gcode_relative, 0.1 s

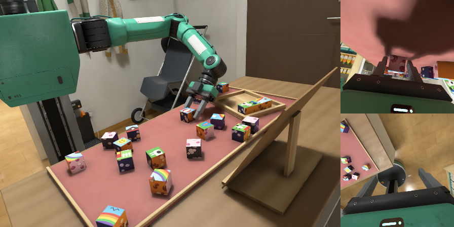R 515 -199 330, 0 0 -100, 0 -100 0, 110. L 402 465 28, 17 -71 -69, 97 25 -1, 52. Base. Camera 1077 73 385, -83 38 -41, 46 88 -11

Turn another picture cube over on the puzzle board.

T2 G91 G1 X-0.5 Y-0.5 Z0.7 A0.4 B0.1 C0.1 S51.9
